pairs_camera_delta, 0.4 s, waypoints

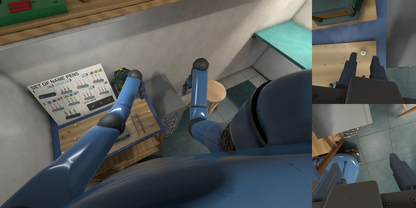R 227 -84 867, 0 50 87, 94 -31 18, 94. L -122 -73 927, -4 34 94, 98 -17 10, 28. Base. Camera 863, 0 -50 -87

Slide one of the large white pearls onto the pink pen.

R: position x=+0 y=+24 z=+42 | L: position x=+0 y=+26 z=+45 | base forward=+0 left=+0 turn_left=+0.0
